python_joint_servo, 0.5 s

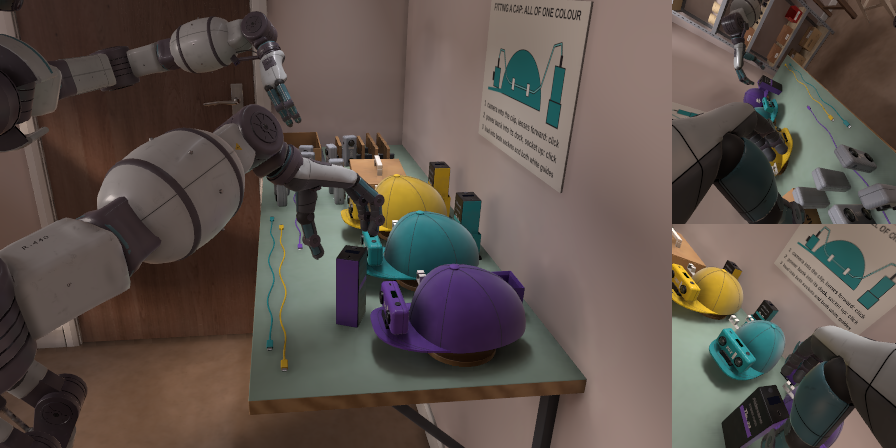R joints 101 56 -67 118 49 -63 38, 764 -167 172, 26 0 -97, 88 41 23, 84, tips 21 6 153, 30 110 155, 5 110 155. L joints 101 80 -58 97 120 -72 -84, 688 484 245, 43 0 -90, -1 100 -1, 73, tips 21 -11 153, 30 -104 155, 6 -105 155. Torso joints 404. Base. Camera 669 -1065 573, 9 92 -39, 100 -9 0
right.servo_j([1.762, 0.978, -1.178, 2.060, 0.860, -1.093, 0.669])
right.gripper.move(0.084)
right.move_thumb(0.021, 0.006, 0.153)
right.move_index(0.030, 0.110, 0.155)
right.move_middle(0.005, 0.110, 0.155)
left.servo_j([1.764, 1.404, -1.009, 1.689, 2.086, -1.261, -1.467])
left.gripper.move(0.073)
left.move_thumb(0.021, -0.011, 0.153)
left.move_index(0.030, -0.104, 0.155)
left.move_middle(0.006, -0.105, 0.155)
torso.move(0.404)
base.move(0.000, 0.000, 0.000)

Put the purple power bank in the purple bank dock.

right.servo_j([1.805, 0.984, -1.228, 2.062, 0.923, -1.015, 0.290])
right.move_index(0.030, 0.109, 0.154)
right.move_middle(0.006, 0.109, 0.155)
